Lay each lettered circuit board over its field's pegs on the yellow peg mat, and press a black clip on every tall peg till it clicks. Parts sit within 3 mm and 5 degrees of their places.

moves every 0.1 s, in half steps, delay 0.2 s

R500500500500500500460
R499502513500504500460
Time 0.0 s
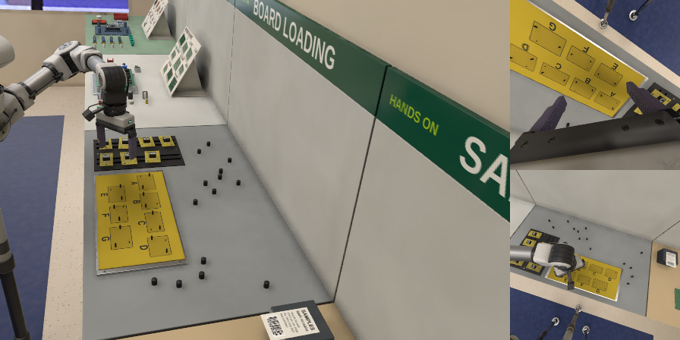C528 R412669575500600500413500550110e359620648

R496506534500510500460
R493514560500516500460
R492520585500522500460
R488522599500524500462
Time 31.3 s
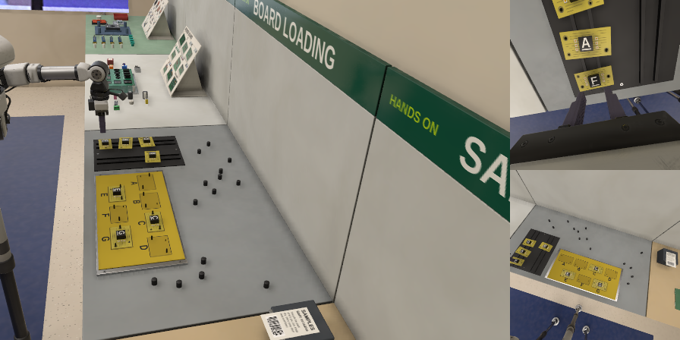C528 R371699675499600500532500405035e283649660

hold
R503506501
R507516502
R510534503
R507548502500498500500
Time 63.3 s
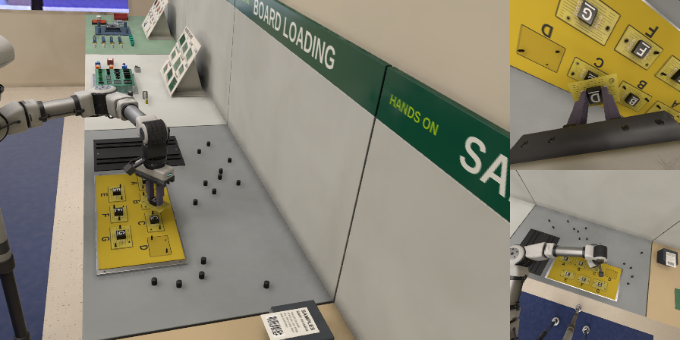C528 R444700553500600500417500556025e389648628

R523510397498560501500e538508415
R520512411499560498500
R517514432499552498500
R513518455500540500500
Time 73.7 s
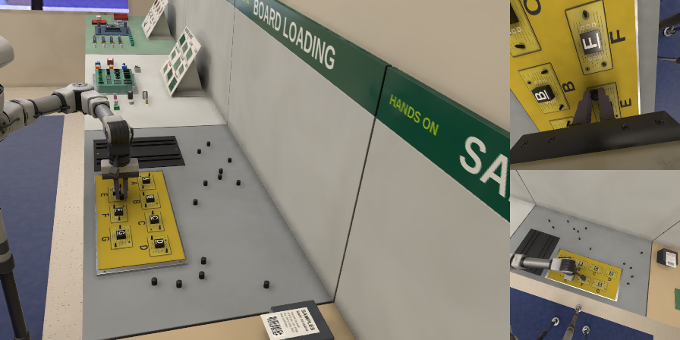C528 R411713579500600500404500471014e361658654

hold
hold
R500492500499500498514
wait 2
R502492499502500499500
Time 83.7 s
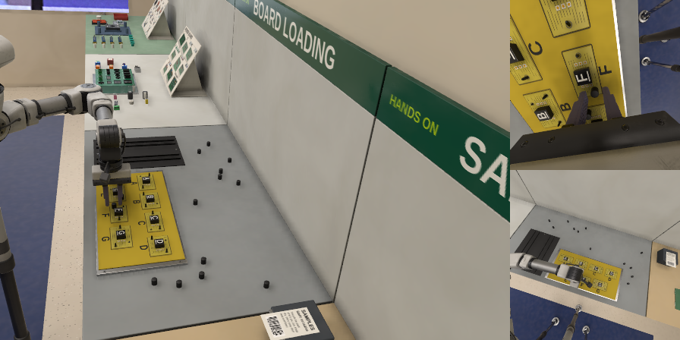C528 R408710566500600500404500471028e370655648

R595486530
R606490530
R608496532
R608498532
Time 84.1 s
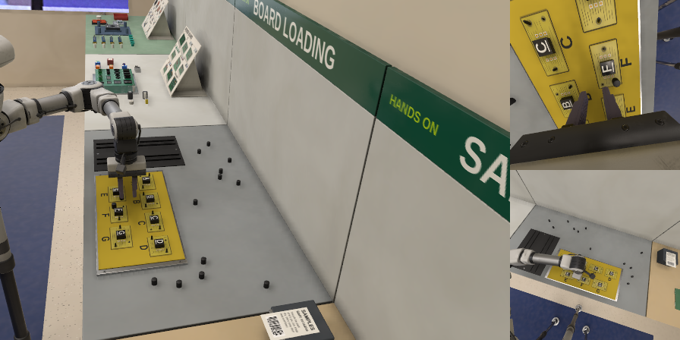C528 R422705570500600500404500471028e373652646

R608502532
R608504532e540502459
R608508532e542504454
R601510530e542506452
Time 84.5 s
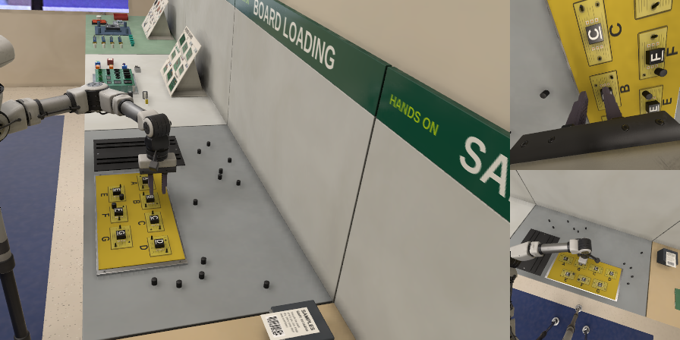C528 R444704577499600500404499471028e380651640

R589512526
R567516519
R546518515
R524514508502500499500
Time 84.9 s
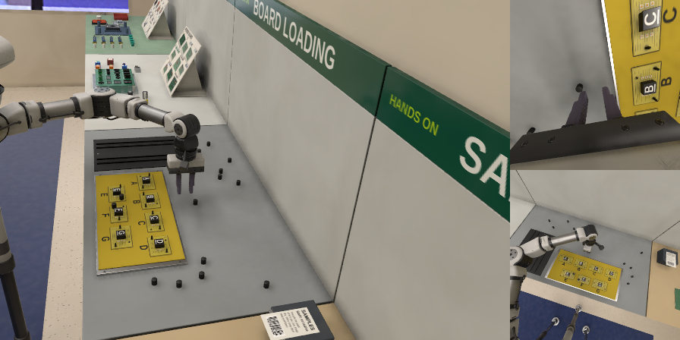C528 R464706583499600500404499471028e388652630

R510508503
hold
hold
R500500500
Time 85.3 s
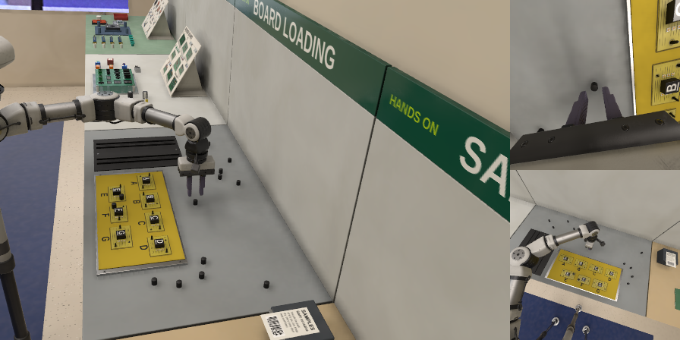C528 R471708585499600500404499471028e391653626

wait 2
R502518499
R503536497
R501542497
R500530500
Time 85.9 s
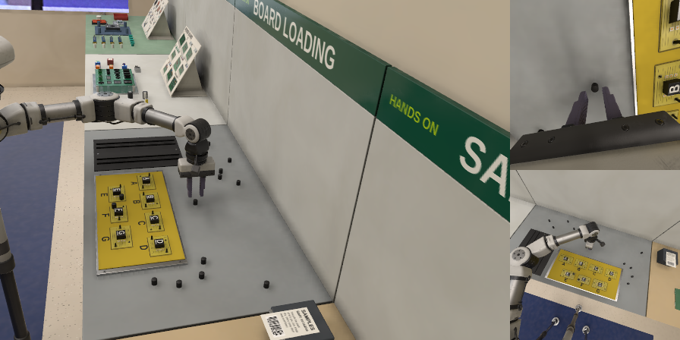C528 R471711585500600500404500471028e391653626

R501516502
R500506500
hold
hold
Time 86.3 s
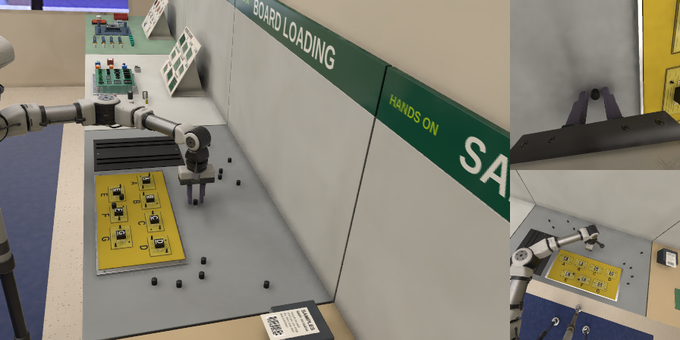C528 R471716585500600500404500471028e391656626

R500500500500500500472
hold
hold
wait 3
R500498500
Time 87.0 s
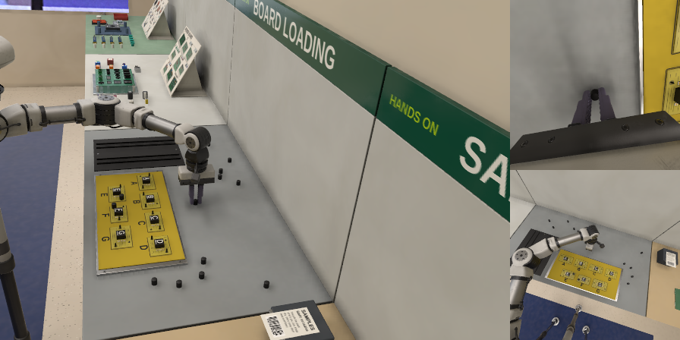C528 R471716585500600500404500471015e391656626

R500482500
R497464497
R478452487
R455450472
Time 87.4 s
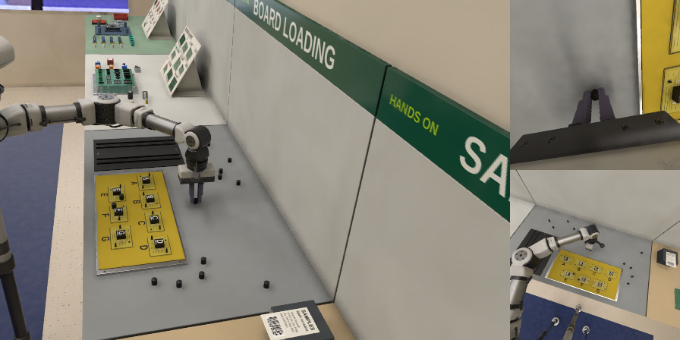C528 R471714585500600500404500471014e391656626

R431456458
R414466447
R405478442
R403486441e480500525
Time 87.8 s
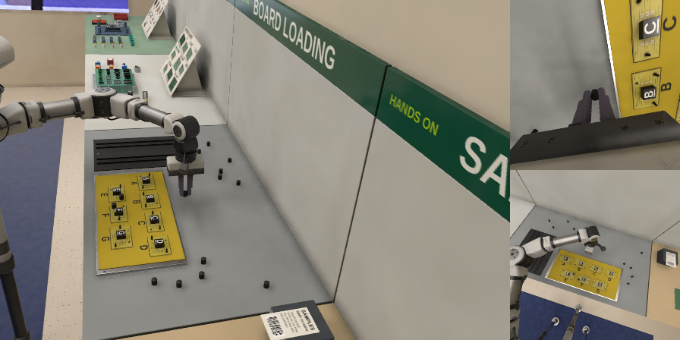C528 R461705578500600501404501472014e388651630

R402492439e483506522
R402496439
R402500439
R403506441
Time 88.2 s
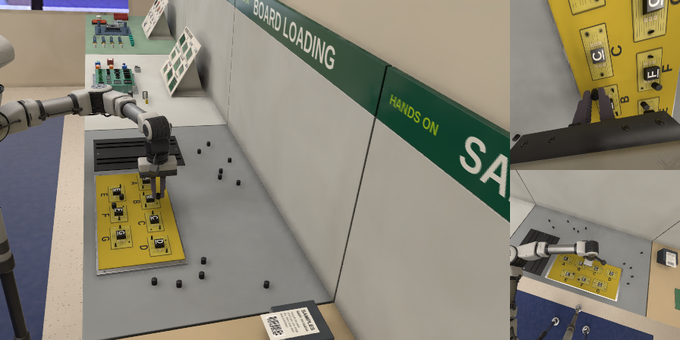C528 R441701566500600500404501471014e384650635

R414508447
R427510455498500501500
R449512468
R468514478
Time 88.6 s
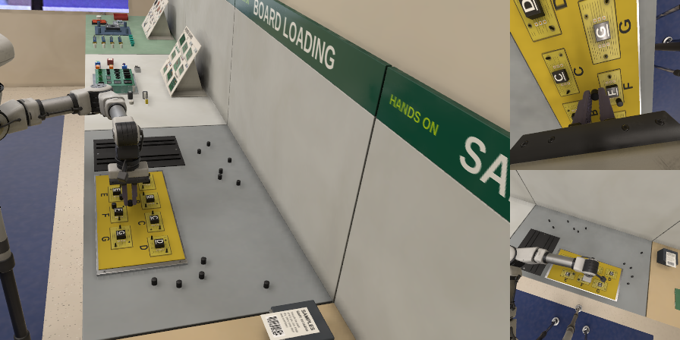C528 R422702555500600500404500471014e383650636

R485510489
hold
hold
hold
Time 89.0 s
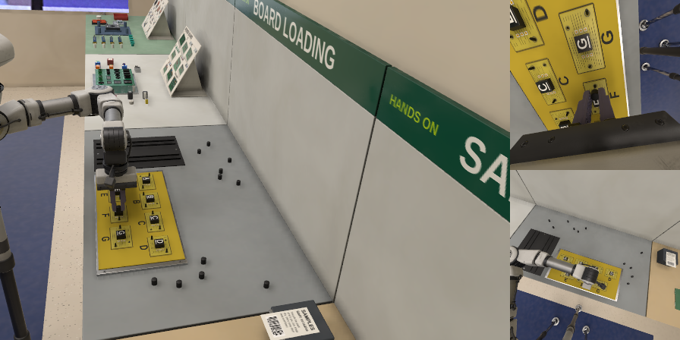C528 R417705551500600500404500471014e384651635

hold
R501516502
R501530502
R501536502
R500532500
R500528500
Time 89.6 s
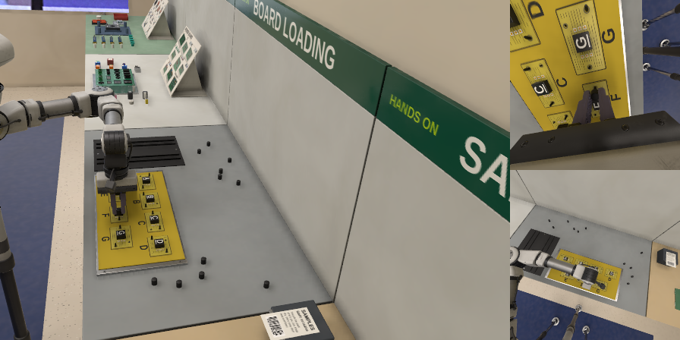C528 R417708551500600500404500471014e384653635

R498526501
R500518500
R500512500
R500504500
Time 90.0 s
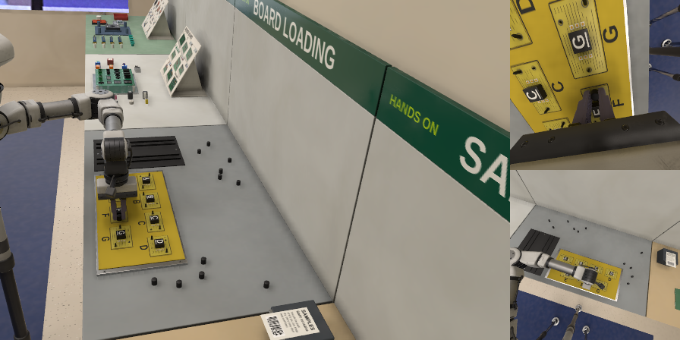C528 R417713551500600499404500471014e384655635

R500496500
R500494500
hold
hold
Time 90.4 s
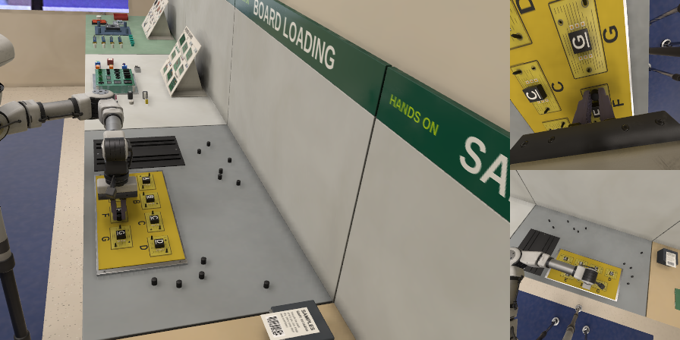C528 R417713551500600500404500471014e384655635

R500494500502500499513
hold
hold
hold
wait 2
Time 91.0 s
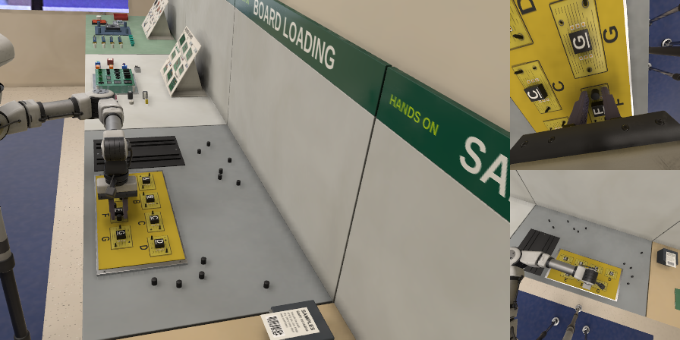C528 R417712551500600500404500471027e384654635

R498490501
R498474501
R506460517500498500500
R520454542500492500500
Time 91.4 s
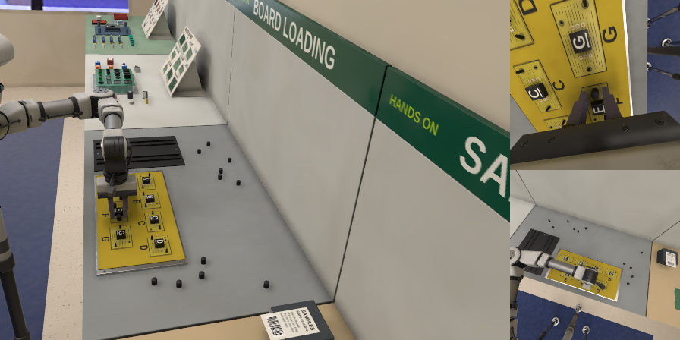C528 R416711551500600500404500471027e384654635

R533456569498486501500
R541466591500482500500e455492545
R547474606500480500500
R550482609500480500500
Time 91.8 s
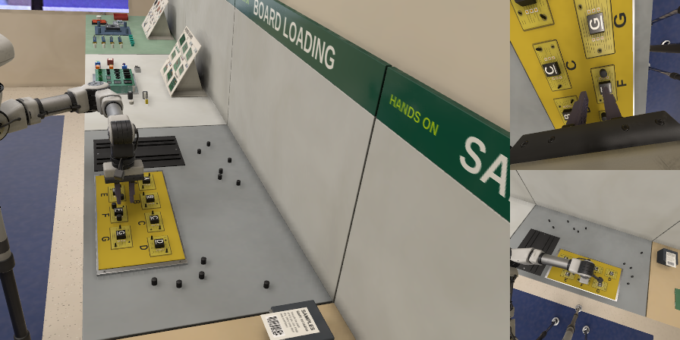C528 R421702561500600500406500465027e380650639

R550484609500478500500
R550488609502478499500
R550490609502478499500
R550494609502480499500
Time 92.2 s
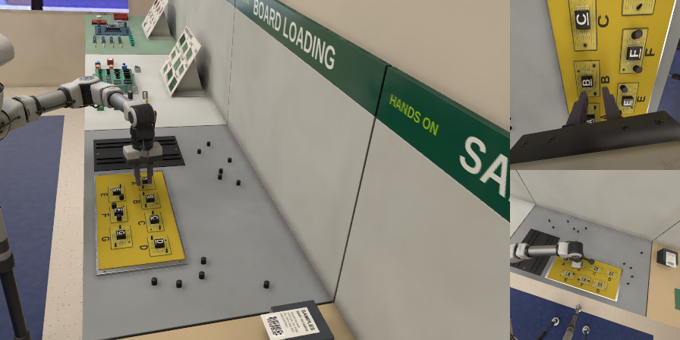C528 R431698583500600500413500451027e370649648

R550496609500480500500
R550496609500480500500e485504510
R550498609502478499500
R550500609502478499500
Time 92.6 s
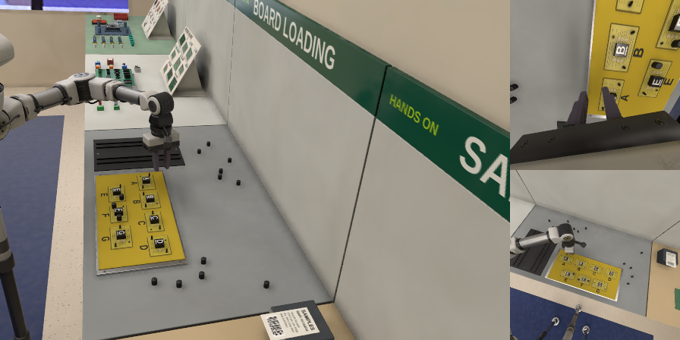C528 R441697606500600500421500439027e365647651

R550502609502478499500
R550502609502480499500
R551504607502480499500
R551506607501478497500
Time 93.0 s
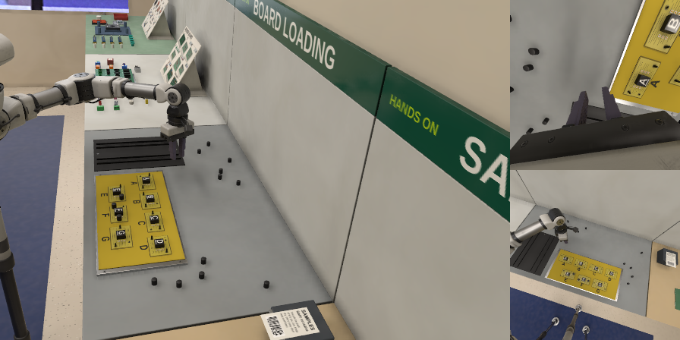C528 R451697628499600500431500428027e365647652

R548508599501478497500
R542512587502480499500
R534514566502482499500
R523514545502486499500
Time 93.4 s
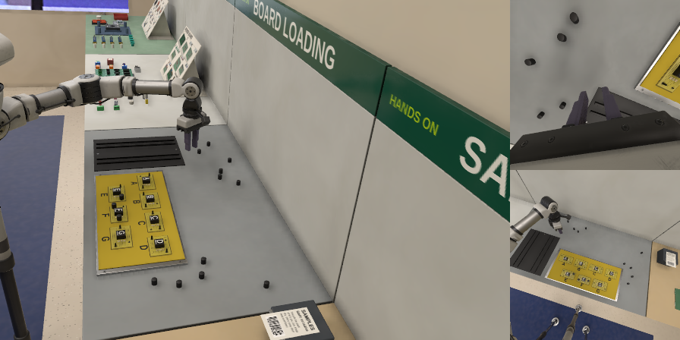C528 R461698650500600500442500418027e370647648

R514510525502492499500
hold
R503502501
hold
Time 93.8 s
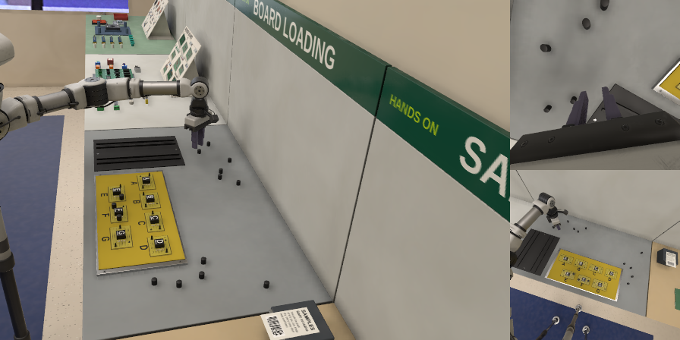C528 R465701658499600501450500414027e376647643

hold
B500500497
B501498490
B502496478
B504494466
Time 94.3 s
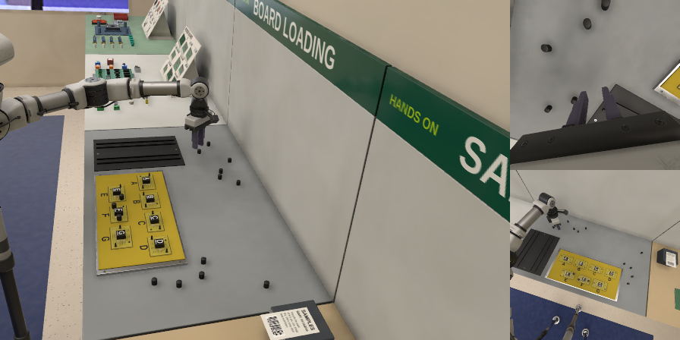C528 R465701658500600501449501414027e377647642

B505492454
R500500500500498500500 B506490445
B506489436
R502500499500500500500 B507488429
